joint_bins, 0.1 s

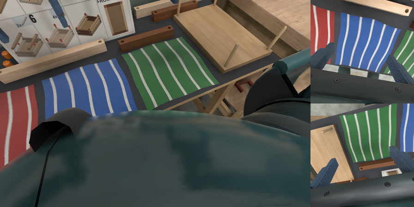R joints 144 57 -118 113 -57 98 -130, 364 -263 245, 0 0 -100, 0 100 0, 110. L joints 109 23 -91 86 108 -97 64, 475 73 192, 0 0 -100, 0 -100 0, 110. Torso joints 284. Base. Head -26 60. Camera 89 -29 395, 45 -22 -87, -44 -90 0

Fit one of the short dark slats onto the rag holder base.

128 128 128 128 128 128 128 255 128 128 128 129 128 128 128 255 128 136 118 128 128 128
